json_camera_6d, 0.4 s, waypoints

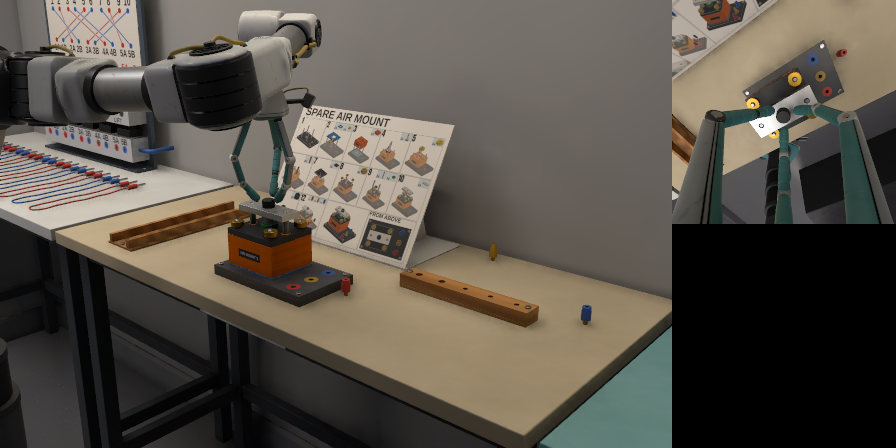R -125 -55 1381, 2 96 30, -23 29 -93, 33, tips 0 -23 199, 20 12 200, -20 11 199. Base. Camera 532, -1 -95 -31
{"arm": {"position": [-0.125, -0.055, 1.381], "rotation": [0.972, 0.055, -0.227, -0.233, 0.292, -0.928], "gripper": 0.033, "thumb": [0.000, -0.023, 0.199], "index": [0.020, 0.012, 0.200], "middle": [-0.020, 0.011, 0.199]}, "base": [0.000, 0.000, 0.000]}

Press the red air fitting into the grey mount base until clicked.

{"arm": {"position": [-0.067, -0.049, 1.338], "rotation": [0.972, 0.055, -0.227, -0.233, 0.291, -0.928], "gripper": 0.021, "thumb": [0.000, -0.019, 0.199], "index": [0.015, 0.008, 0.198], "middle": [-0.015, 0.009, 0.198]}, "base": [0.000, 0.000, 0.000]}
